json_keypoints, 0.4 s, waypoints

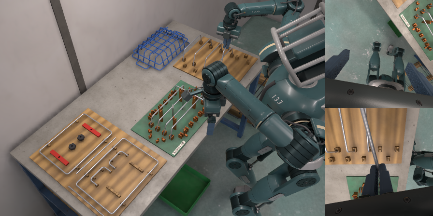R 234 -464 225, 0 -1 -100, -92 39 -1, 5. L 381 170 429, 0 0 -100, 0 -100 0, 110. Base. Camera 495 849 1290, 4 -64 -77, -100 -3 -3
{"right": {"points": [233.8, -463.4, 345.2, 245.6, -469.3, 225.3, 222.7, -459.7, 225.1]}, "left": {"points": [380.6, 169.7, 548.6, 380.9, 104.7, 428.7, 380.7, 234.7, 428.6]}, "base": [0.0, 0.0, 0.000]}

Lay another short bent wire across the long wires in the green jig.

{"right": {"points": [292.6, -377.4, 349.6, 304.5, -377.2, 229.7, 284.5, -378.1, 229.4]}, "left": {"points": [380.4, 170.0, 548.9, 380.7, 104.9, 429.0, 380.6, 234.9, 428.9]}, "base": [-0.1, 0.1, 0.000]}
